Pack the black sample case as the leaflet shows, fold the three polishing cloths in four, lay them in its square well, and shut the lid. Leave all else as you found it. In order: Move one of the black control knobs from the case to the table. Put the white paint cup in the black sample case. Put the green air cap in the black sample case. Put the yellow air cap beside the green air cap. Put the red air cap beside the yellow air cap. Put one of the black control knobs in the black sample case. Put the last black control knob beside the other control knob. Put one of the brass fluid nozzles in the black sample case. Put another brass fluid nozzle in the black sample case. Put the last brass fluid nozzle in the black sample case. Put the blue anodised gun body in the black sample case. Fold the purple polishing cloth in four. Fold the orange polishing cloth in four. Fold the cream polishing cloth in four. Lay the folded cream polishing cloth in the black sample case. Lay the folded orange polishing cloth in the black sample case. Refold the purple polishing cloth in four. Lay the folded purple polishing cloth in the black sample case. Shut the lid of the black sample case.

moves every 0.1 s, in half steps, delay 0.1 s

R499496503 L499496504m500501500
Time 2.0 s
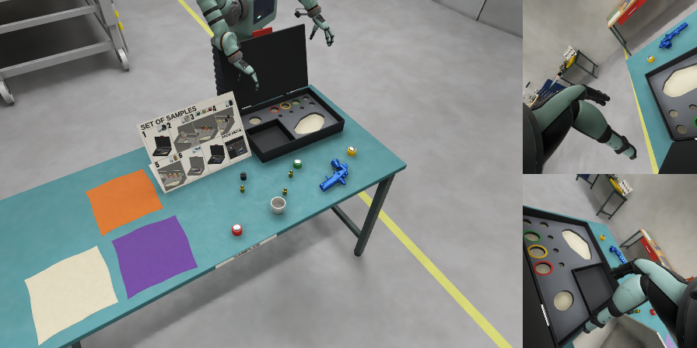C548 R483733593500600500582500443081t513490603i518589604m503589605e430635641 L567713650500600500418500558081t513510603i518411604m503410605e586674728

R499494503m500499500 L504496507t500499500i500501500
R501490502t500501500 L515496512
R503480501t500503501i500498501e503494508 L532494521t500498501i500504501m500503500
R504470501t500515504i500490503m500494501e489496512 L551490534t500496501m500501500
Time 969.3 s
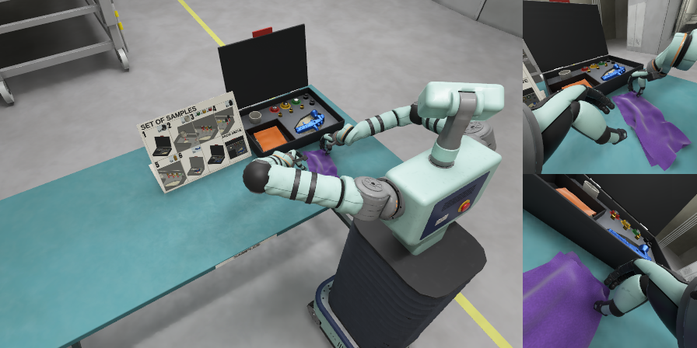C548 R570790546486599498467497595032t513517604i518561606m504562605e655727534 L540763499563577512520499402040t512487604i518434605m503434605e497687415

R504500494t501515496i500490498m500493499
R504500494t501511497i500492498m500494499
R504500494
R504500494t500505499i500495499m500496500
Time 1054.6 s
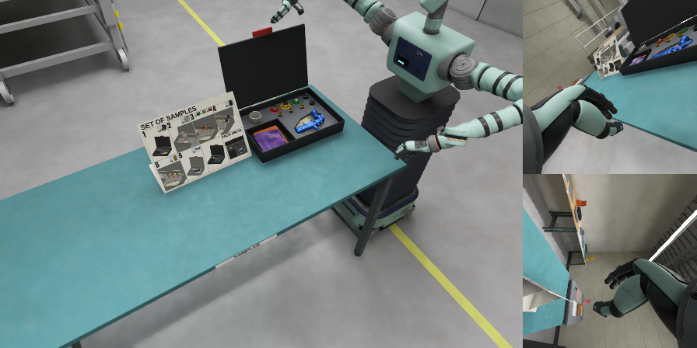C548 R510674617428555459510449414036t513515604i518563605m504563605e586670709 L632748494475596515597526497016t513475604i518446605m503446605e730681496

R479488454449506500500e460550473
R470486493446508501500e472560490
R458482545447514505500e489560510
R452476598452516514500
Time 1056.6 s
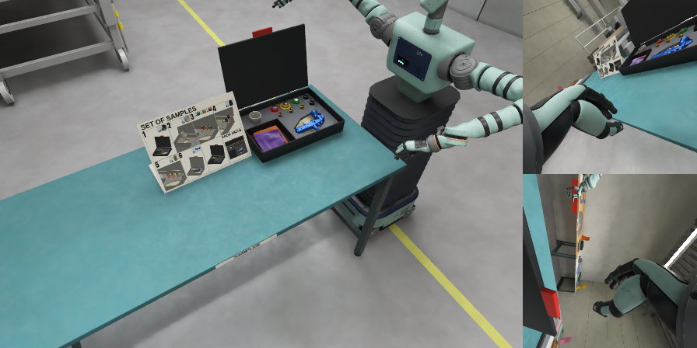C548 R516676656437547438549462422036t513515604i518563605m504563605e599672721 L632748494475596515597526497016t513475604i518446605m503446605e730681496

R509522503523500488500e498484488
R508516504516500492500e497490491
R505508503509498495500e497492492
hold
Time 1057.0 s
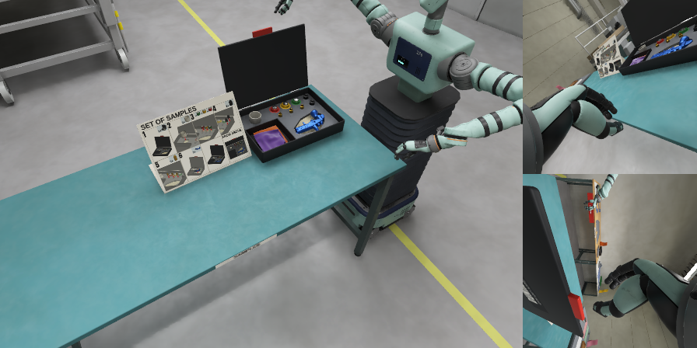C548 R518682657442563448546473416036t513515604i518563605m504563605e599670719 L632748494475596515597526497016t513475604i518446605m503446605e730681496

R504498501502500499500
hold
R503496501
hold
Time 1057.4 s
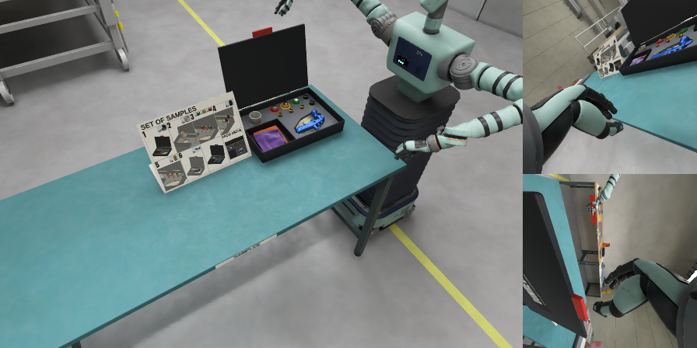C548 R518683658444565449546474415036t513515604i518563605m504563605e598669718 L632748494475596515597526497016t513475604i518446605m503446605e730681496

R503496503499500503500
R502498506497500505500
R497500511492502509500e503508509
R494502515489502512500e504514513
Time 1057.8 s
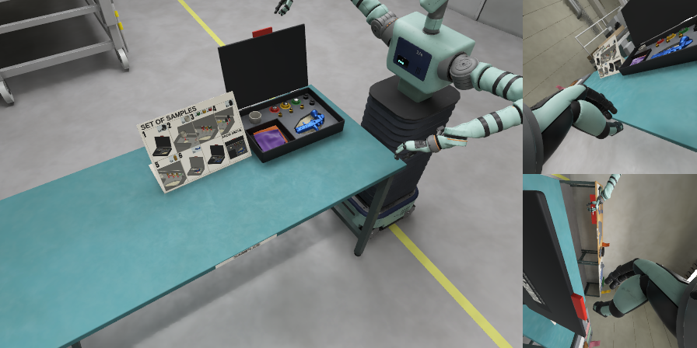C548 R518683658443564448547474416036t513515604i518563605m504563605e599670719 L632748494475596515597526497016t513475604i518446605m503446605e730681496

R494504513486500515500e501522515
R491510505485498518500e499528515
R490516495485498518500e494532513
R492518484486496515500e490532508
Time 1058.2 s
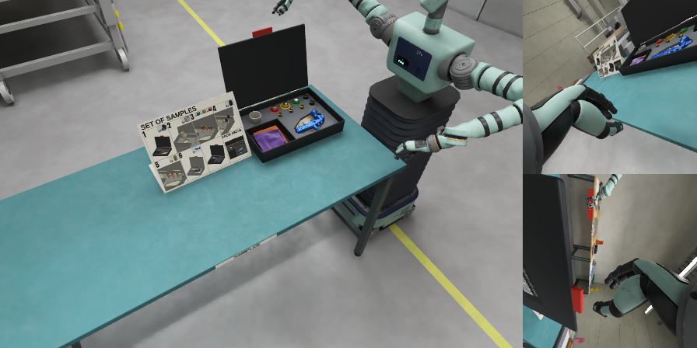C548 R515684660436551442550471418036t513515604i518563605m504563605e599675722 L632748494475596515597526497016t513475604i518446605m503446605e730681496

R494514475488496515500e486528503
R496510476490496509500e487518498
R499504484494498506500
R501500491
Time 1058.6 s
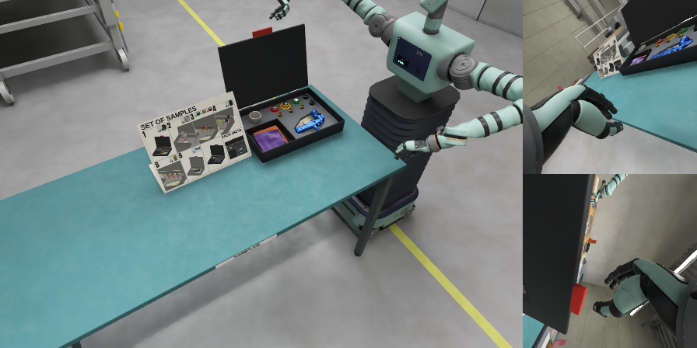C548 R513688655433539436555468423036t513515604i518563605m504563605e596681723 L632748494475596515597526497016t513475604i518446605m503446605e730681496

R504498499
hold
hold
R503498501
